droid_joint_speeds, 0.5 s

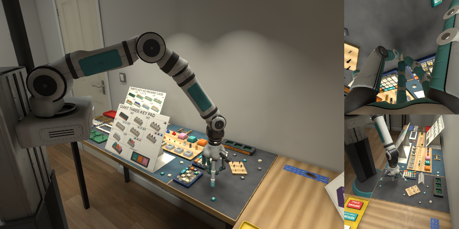R joints 5 67 78 0 35 -139, 665 -49 59, 0 0 -100, -69 72 0, 13, tips 0 -15 146, 109 -35 133, 8 11 147, -9 12 146, -107 -34 135. Torso joints 872. Base. Camera 255 -787 644, 26 90 -34, 96 -29 -2

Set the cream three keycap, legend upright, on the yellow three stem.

[-0.02, -0.19, 0.43, 0.02, -0.23, 1.29, 0.92, 0.000, 0.000, 0.000, 0.000, 0.000, 0.000, 0.000, 0.000, 0.000, 0.000, 0.000, 0.000, 0.000, 0.000, 0.000, 0.000, 0.000, 0.000, 0.000]
